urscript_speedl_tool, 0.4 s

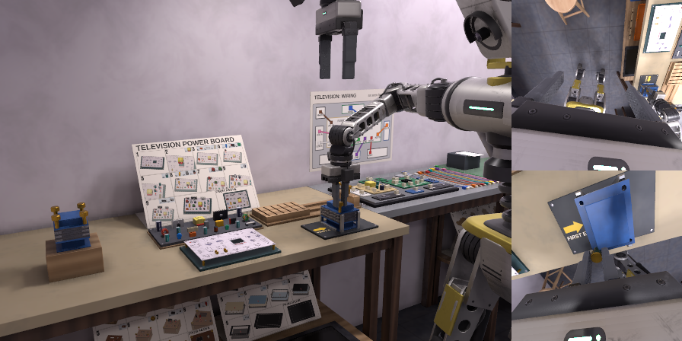R 254 388 1272, 0 100 0, 92 0 40, 19. L 152 -3 834, 0 100 0, -19 0 98, 110. Base. Camera 489, 0 22 98, 100 2 0

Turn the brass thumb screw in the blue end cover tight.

speedl(in_tool([0.000, 0.000, 0.000, 0.01, 0.01, 2.23]), a=5) # right
rq_move(231) # right
speedl(in_tool([0.000, 0.000, 0.000, 0.00, 0.00, 0.00]), a=5) # left
rq_move(0) # left
set_base([0.000, 0.000, 0.000])
